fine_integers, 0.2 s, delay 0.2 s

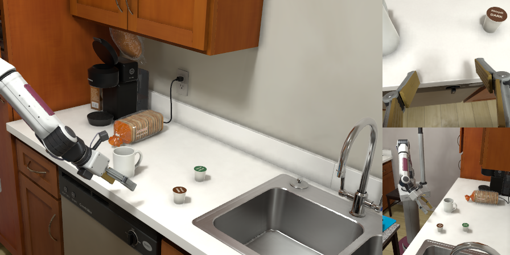R 643 57 67, 50 51 -70, 81 -56 17, 93. Camera 993 -1252 819, -9 92 -38, 99 12 6
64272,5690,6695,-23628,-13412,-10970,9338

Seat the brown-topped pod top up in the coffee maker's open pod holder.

76767,6053,8635,-24483,-10166,-11023,8195
